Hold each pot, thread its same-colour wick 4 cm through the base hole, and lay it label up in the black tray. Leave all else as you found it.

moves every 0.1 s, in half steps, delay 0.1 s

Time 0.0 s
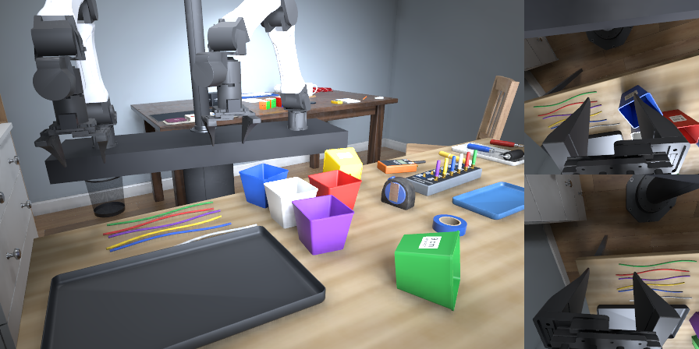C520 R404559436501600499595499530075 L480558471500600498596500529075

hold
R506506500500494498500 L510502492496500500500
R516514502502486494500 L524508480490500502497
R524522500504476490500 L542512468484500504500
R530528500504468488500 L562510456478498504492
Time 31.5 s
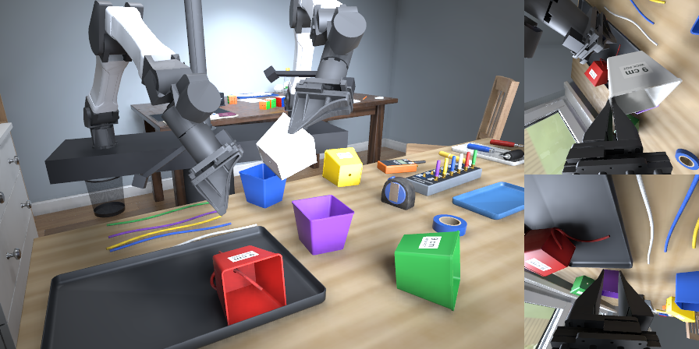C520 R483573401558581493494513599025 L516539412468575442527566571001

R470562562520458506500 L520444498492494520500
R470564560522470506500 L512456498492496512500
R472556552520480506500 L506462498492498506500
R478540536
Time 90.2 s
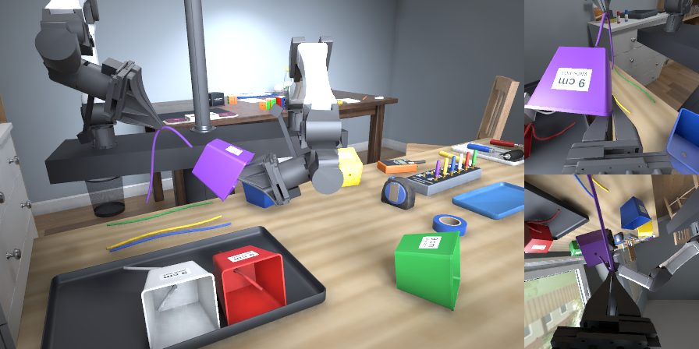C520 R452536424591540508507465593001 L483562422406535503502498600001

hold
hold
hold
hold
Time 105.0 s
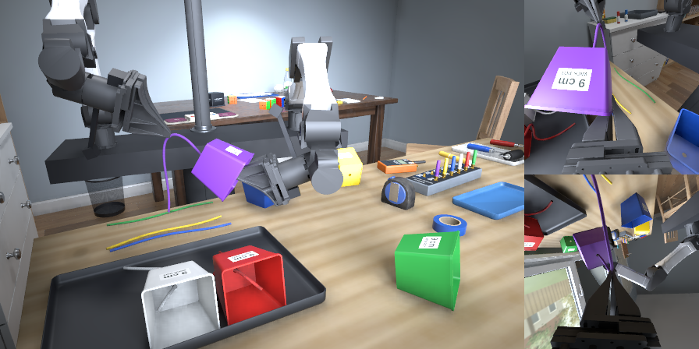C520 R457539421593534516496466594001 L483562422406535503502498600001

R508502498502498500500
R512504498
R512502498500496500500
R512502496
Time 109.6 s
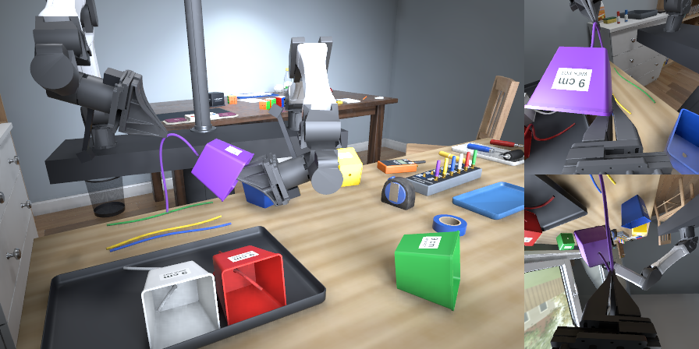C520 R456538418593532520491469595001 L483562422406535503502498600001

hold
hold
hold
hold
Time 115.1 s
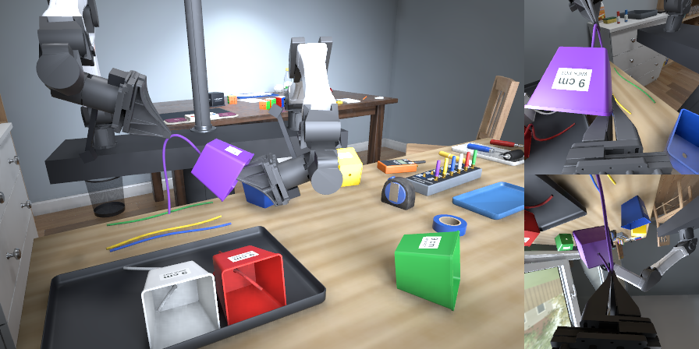C520 R457539419592533521489470595001 L483562422406535503502498600001

hold
hold
hold
hold
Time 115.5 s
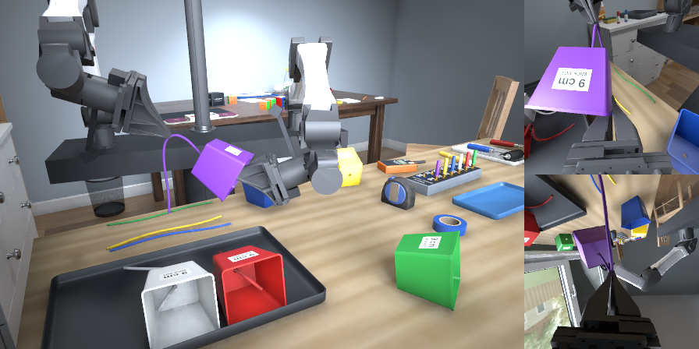C520 R457539419592533521489470595001 L483562422406535503503498600001

hold
hold
hold
hold
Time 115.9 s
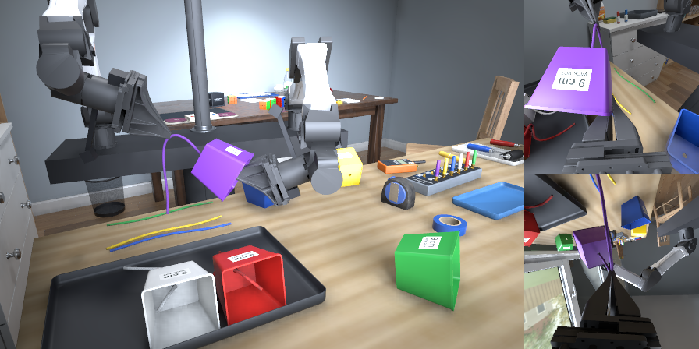C520 R457539419592533521489470595001 L483562422406535503503498600001

hold
hold
hold
hold
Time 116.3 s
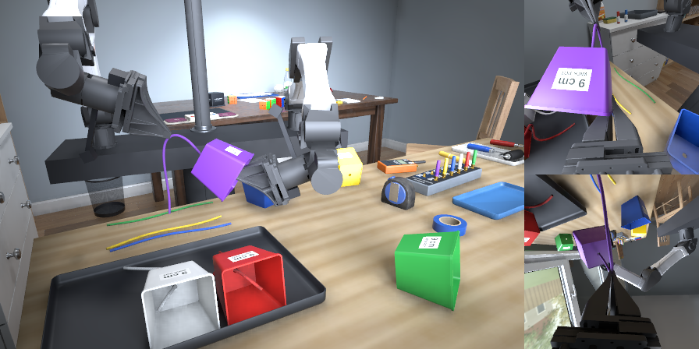C520 R457539419592533521489470595001 L483562422406535503503498600001

hold
hold
R506502496
R508500498498498502500
R510502496496498502500
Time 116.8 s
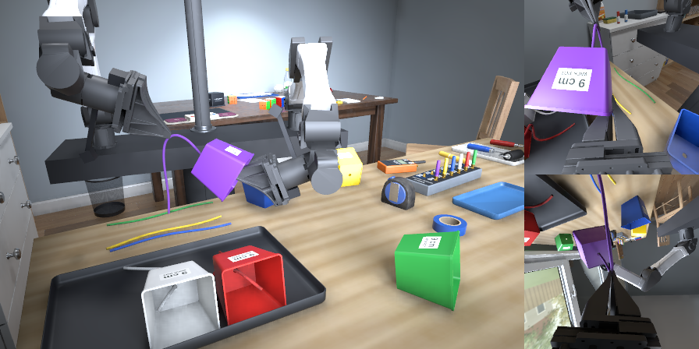C520 R458539419592533521489470595001 L483562422406535503503498600001

R510504492494498500500
R510504492494498500500
R510506492
R512506494496498500500
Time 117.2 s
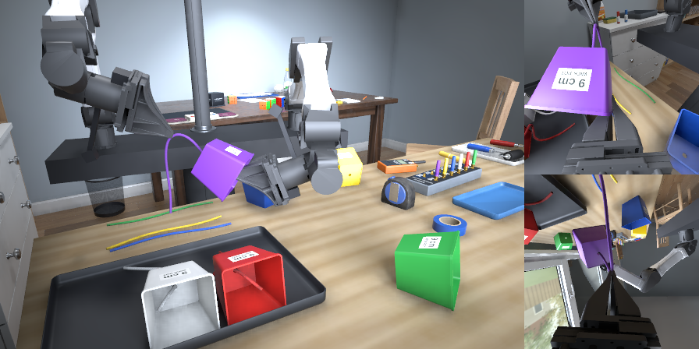C520 R459539419592534522488472595001 L483562422406535503503498600001

R512506492494498500500
R512506494494498500500
R514510494496496500500
R516514494496496500500
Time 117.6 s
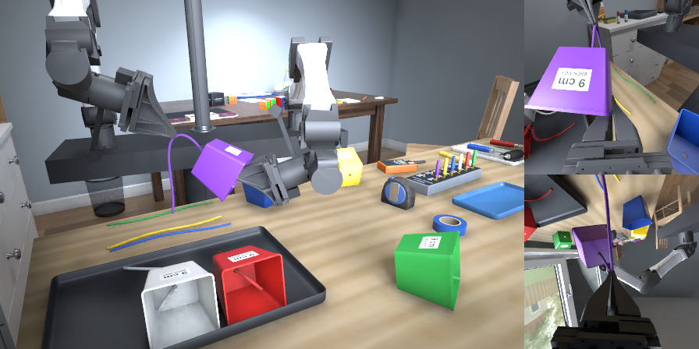C520 R460539419592534522487474596001 L483562422406535503503498600001

R518514494496496498500
R516510496
R514510496496498498500
R508512498498498500500
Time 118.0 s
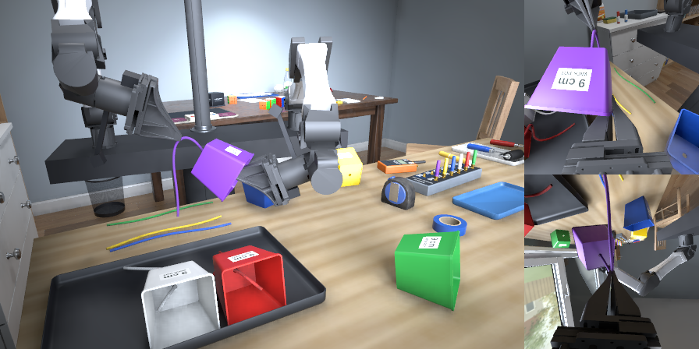C520 R463540418591533523484477596001 L483562422406535503503498600001

hold
hold
hold
hold
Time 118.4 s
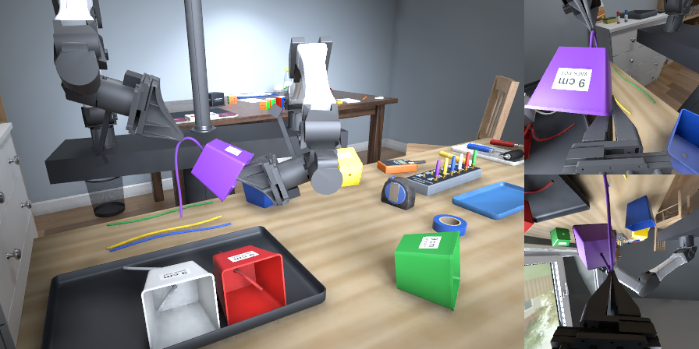C520 R464540418591533523484479596001 L483562422406535503503498600001

hold
hold
hold
hold
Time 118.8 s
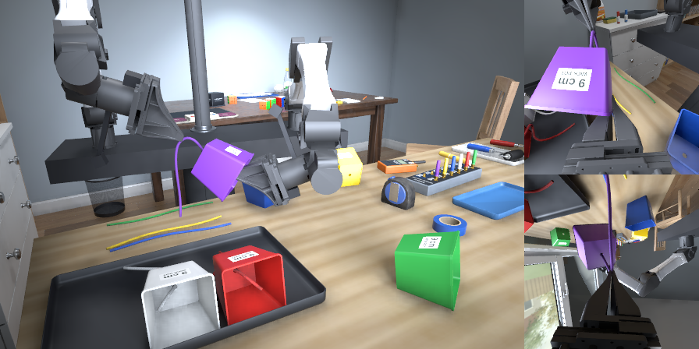C520 R464540418591533523484479596001 L483562422406535503503498600001

hold
hold
hold
hold
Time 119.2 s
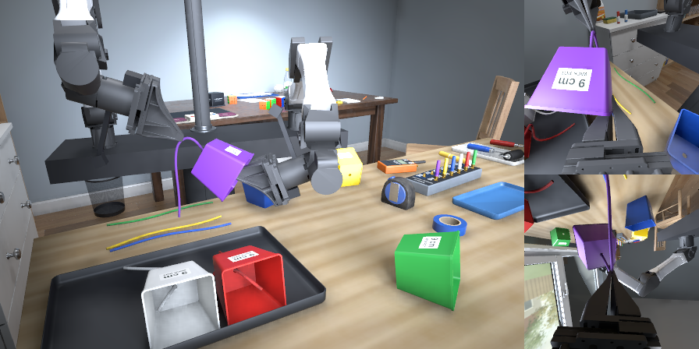C520 R464540418591533523484479596001 L483562422406535503503498600001

hold
hold
hold
hold
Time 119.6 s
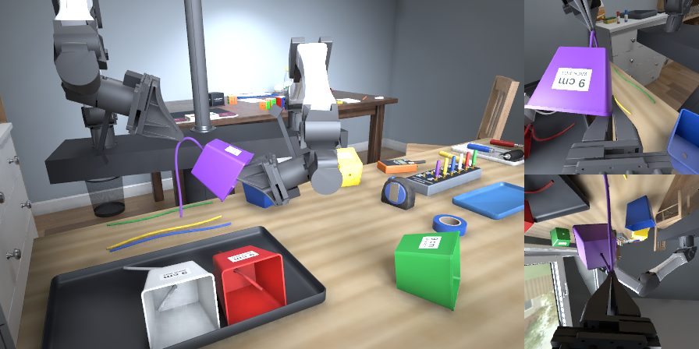C520 R464540418591533523484479596001 L483562422406535503503498600001

hold
hold
hold
hold
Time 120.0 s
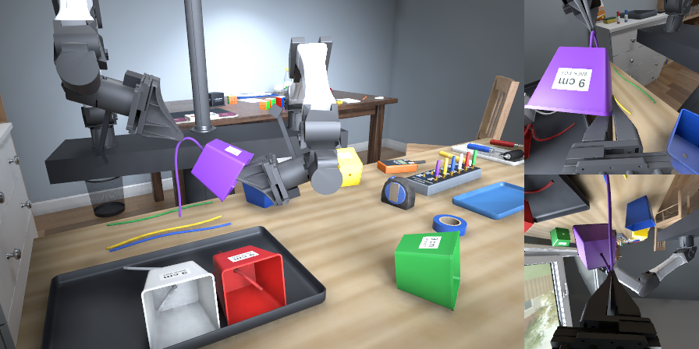C520 R464540418591533523484479596001 L483562422406535503503498600001

hold
hold
hold
hold
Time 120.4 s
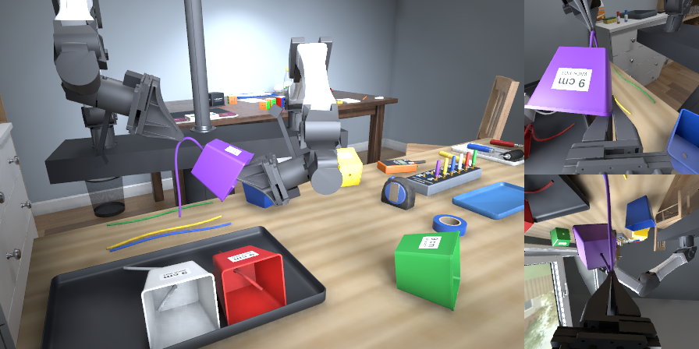C520 R464540418591533523484479596001 L483562422406535503503498600001

hold
R498510502498502494500
R494510502492506488500
R494518506490508484500
R494518504488508482500
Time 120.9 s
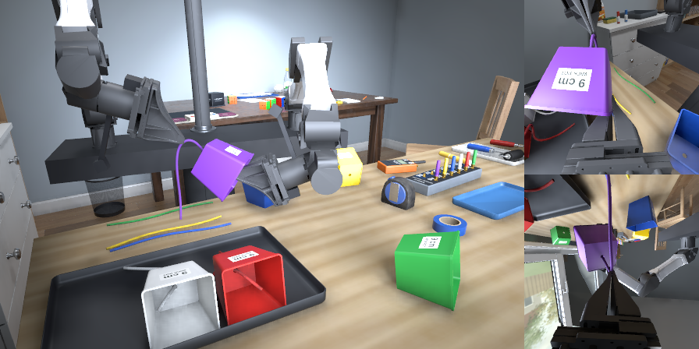C520 R464542418593531521484481597001 L483562422406535503503498600001

R502516500484512480500
R510514500480516482500
R514508500482520492500
R516500498484522504500
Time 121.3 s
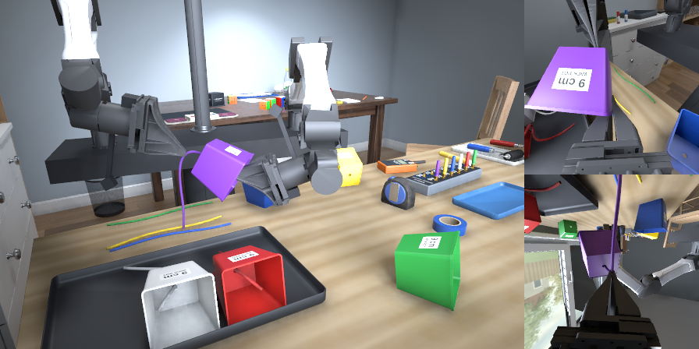C520 R464548418597521511491491599001 L483562422406535503503498600001

R520494498488522514500
R520492498490522522500
R520490496494520526500
R518488492496518528500
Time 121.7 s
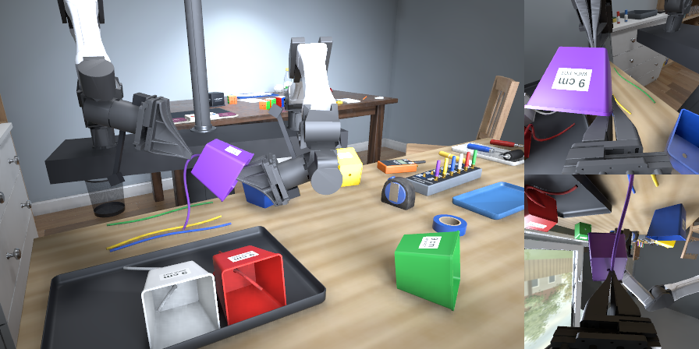C520 R467549417595529494506499600001 L483562422406535503503498600001

R520484488496518526500
R518480488494516524500
R516480490492514520500
R514480492494510514500
